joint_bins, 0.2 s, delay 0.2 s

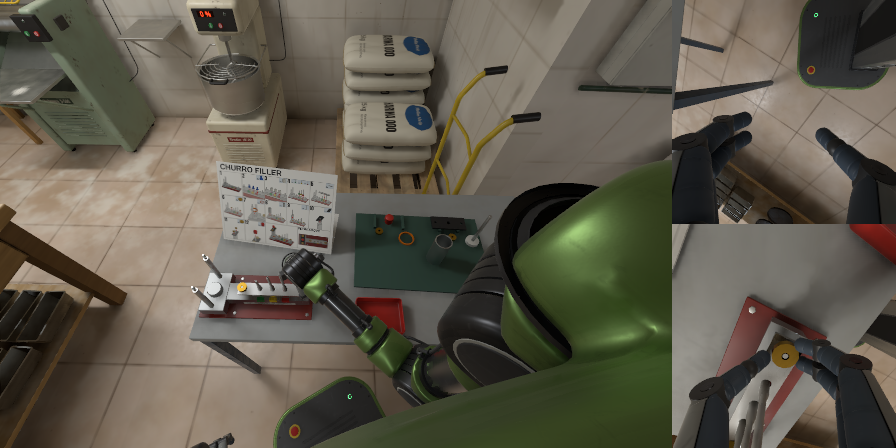R joints -21 -7 109 -11 -67 -162, 451 -100 908, -6 -1 -100, -100 -6 6, 26, tips 0 -23 145, 12 20 147, -12 20 147. L joints -5 -51 133 0 -106 0, 138 216 893, 27 -2 -96, -96 7 -27, 70, tips 0 44 145, 12 -43 147, -12 -43 147. Torso joints 735. Base. Head -28 54. Camera 94 -34 1731, 51 -27 -81, -47 -88 0

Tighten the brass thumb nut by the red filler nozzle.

128 128 128 128 128 128 11 128 141 123 128 117 124 128 118 124 128 128 128 128 128 128 142 128 128 128 128 128 128 128 128 128 128 128 128 128 128 128
